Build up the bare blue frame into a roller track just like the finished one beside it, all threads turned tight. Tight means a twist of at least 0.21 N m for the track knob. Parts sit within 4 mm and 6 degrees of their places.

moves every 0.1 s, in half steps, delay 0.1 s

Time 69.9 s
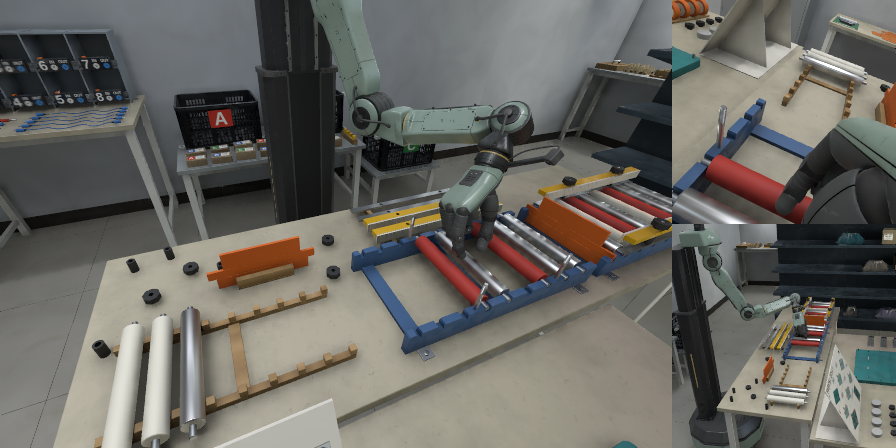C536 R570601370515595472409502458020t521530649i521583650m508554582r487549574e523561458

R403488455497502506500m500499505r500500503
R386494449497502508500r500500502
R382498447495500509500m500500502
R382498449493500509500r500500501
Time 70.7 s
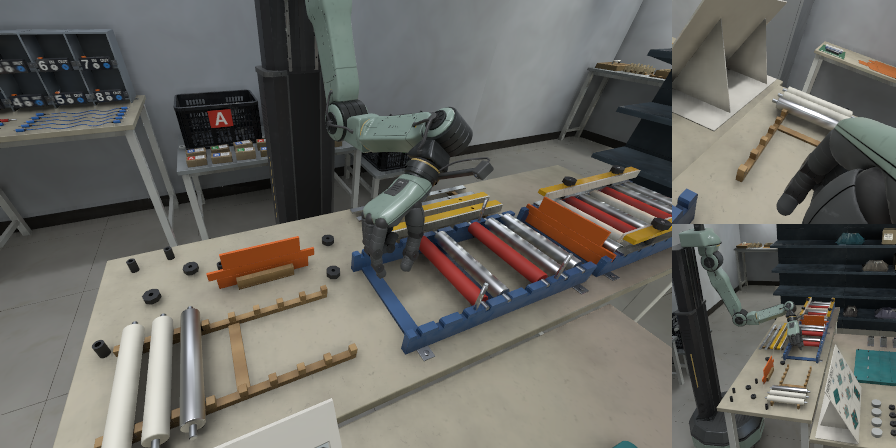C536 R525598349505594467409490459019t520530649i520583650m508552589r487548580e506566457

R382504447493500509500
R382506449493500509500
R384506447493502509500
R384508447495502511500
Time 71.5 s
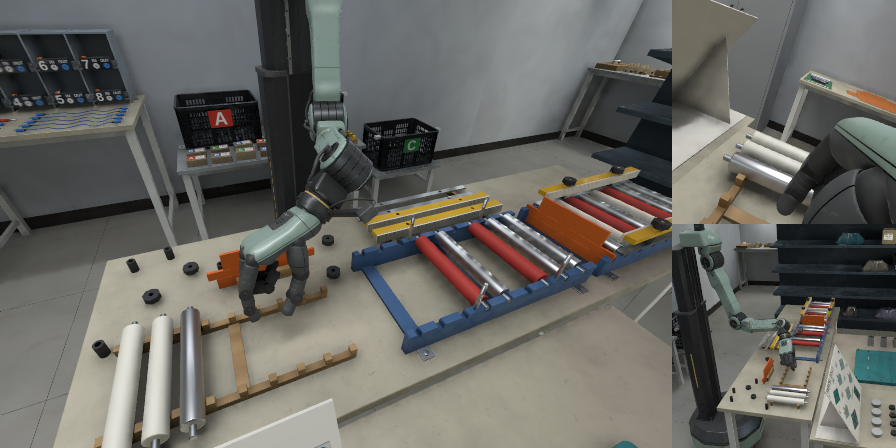C536 R473601326493592461411477460019t520530649i520583650m508552589r487548580e493564450

R399518454495502509500
R418518462495500507500
R443518473496500504500
R470514485
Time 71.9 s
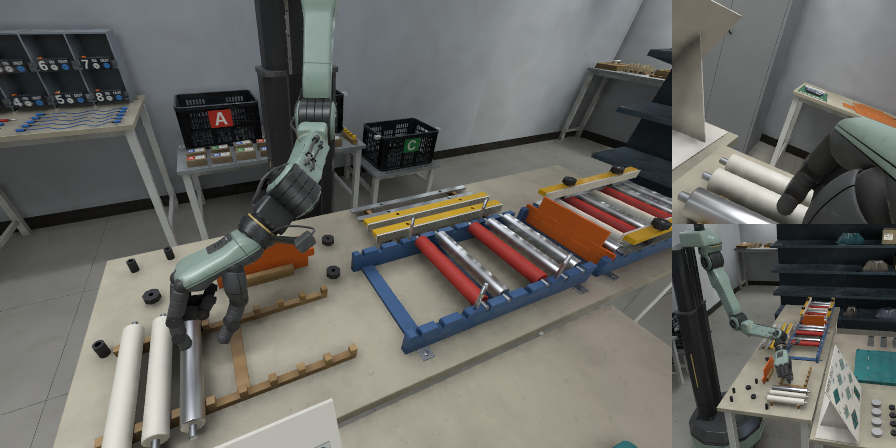C536 R451605316488590458412471462019t520530649i520583650m508552589r487548580e486561441

R489508495
hold
hold
hold
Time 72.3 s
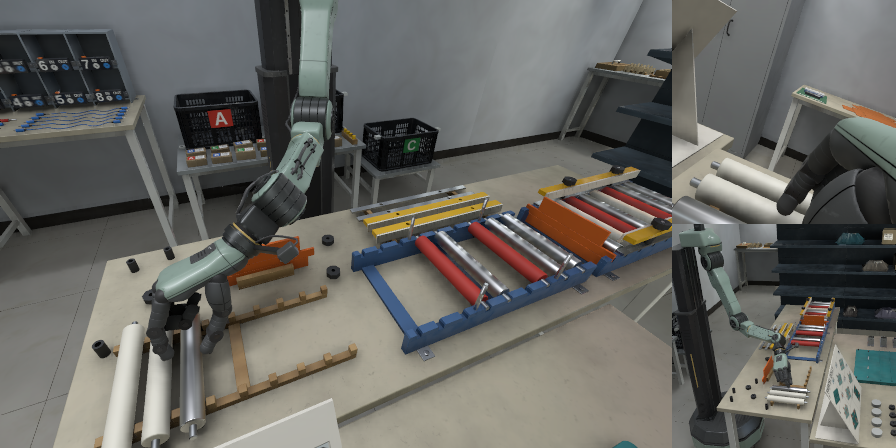C536 R446606314487590457413470462019t520530649i520583650m508552589r487548580e485560439

hold
R502510500t500499500i500501500
R502520500500502502500
R502524500
R502524500498500500500
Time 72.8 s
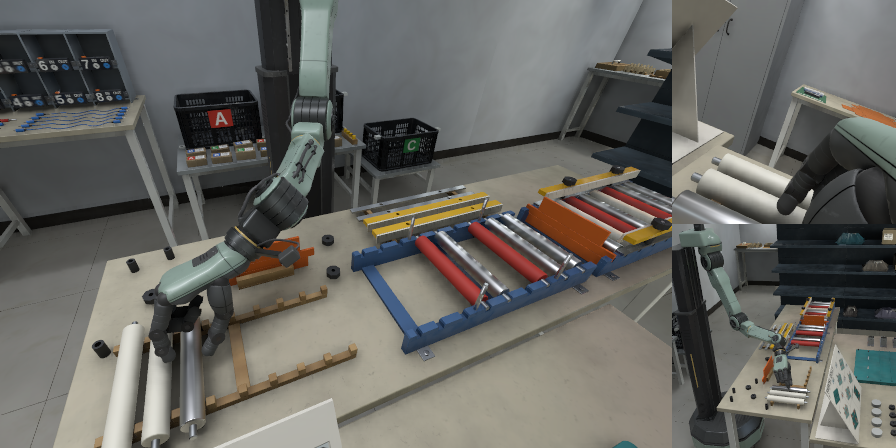C536 R446609314487589457412469463020t520529649i520583650m508553589r487548580e485559439

R500522502
R500516502
R500506500
hold
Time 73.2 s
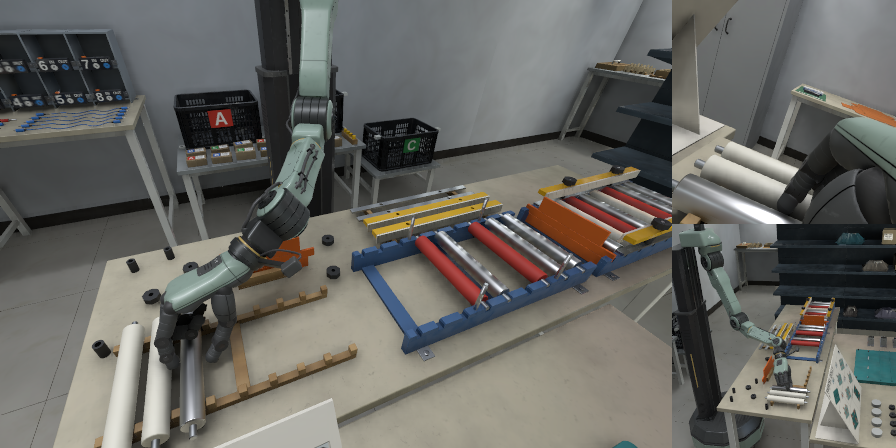C536 R447613314486589457413469463020t520529649i520584650m508553589r487548580e485559438

hold
Rt500504500i500495500
R500500500t500506500i501494500
Ri501493500
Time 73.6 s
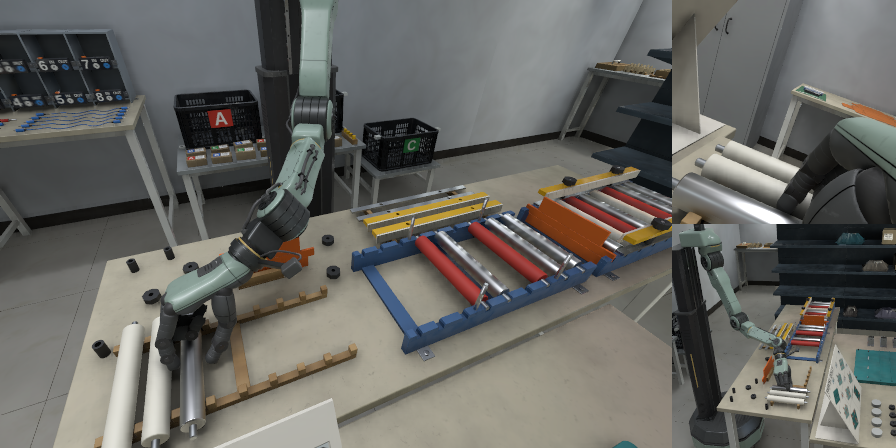C536 R447613314487589457413469463018t520530649i520582650m508553589r487548580e485559438

Rt500505500i500498500
Rt500506498i500492498
Rt501517495i502481494m500500497r500500497
Rt503527490i505471489m500499496r500500496
Rt503529490i506469488
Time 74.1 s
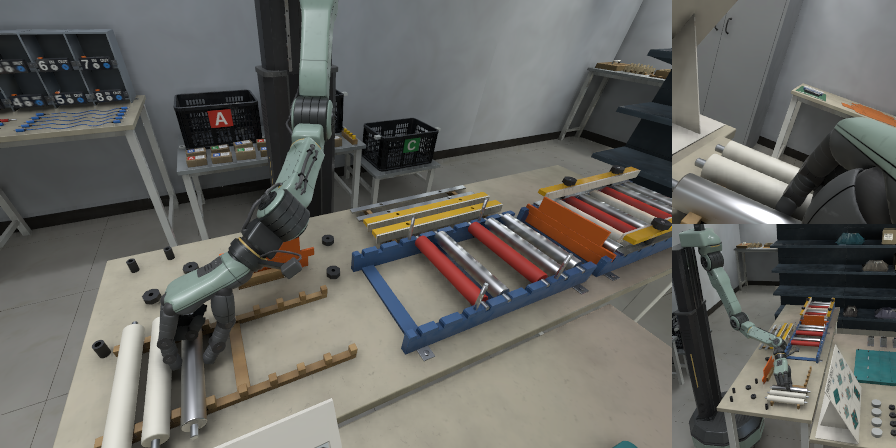C536 R447614314486589457413469463013t520534648i520579650m508553588r487548578e485559438

R500496500t503529490m500500496r500500496
R502490500m500500496
R502478500t501529490i502469488m500500496r500500497
R504470500m500500496r500501497
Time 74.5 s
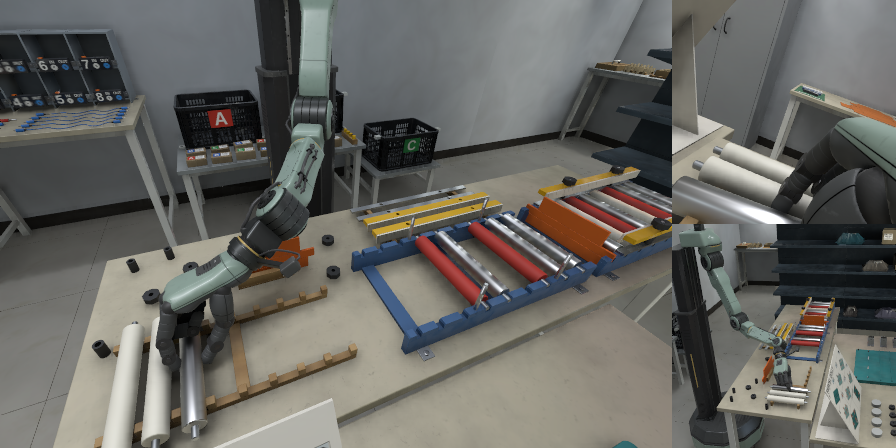C536 R446612314486589457412469464012t522535648i525578650m508552583r487548574e485559438

R515462505
R534458517502498498500t504529489m500500496r500501497
R565460530503500494500
R597470545505500489500t508529490m500501497r500501497
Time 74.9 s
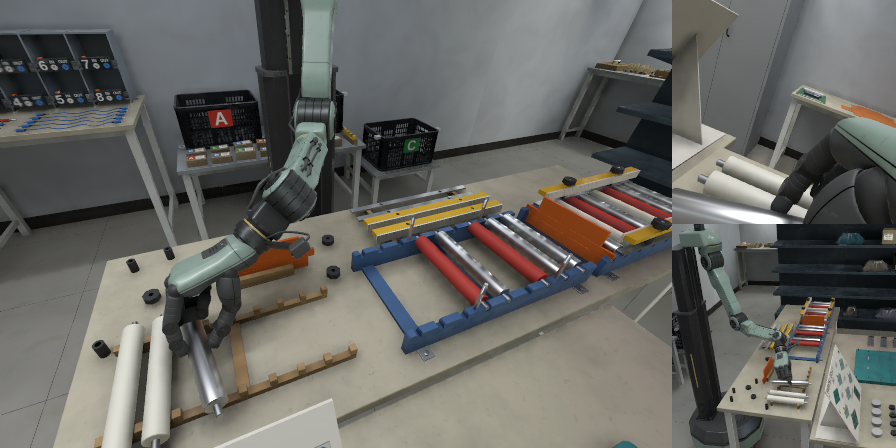C536 R452604316488590457412470463011t517535648i525578650m508552578r487550570e486561441

R616478553505500487500
R622486554505500487500
R622490554507500487500m500501499r500502499
R622492556507500487500
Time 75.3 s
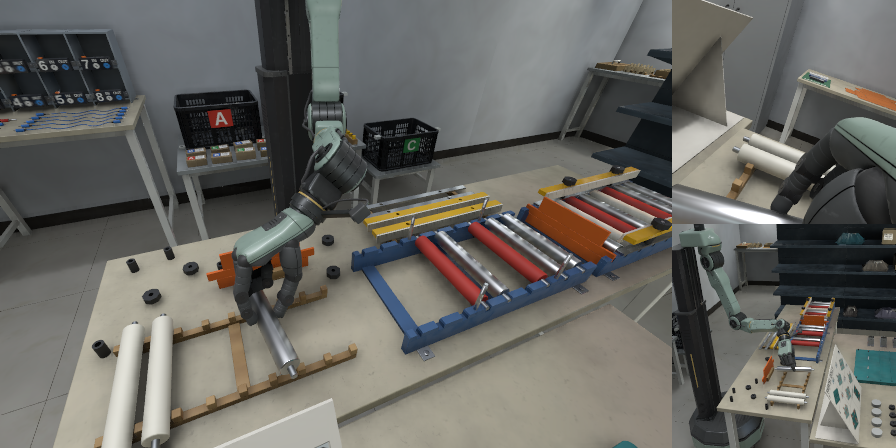C536 R477600328496592460410479462012t519534648i525577650m508553576r487550568e493564450

R624494556507498487500t508530489
R626496556507498487500
R626494556507500487500
R626496556507500487500
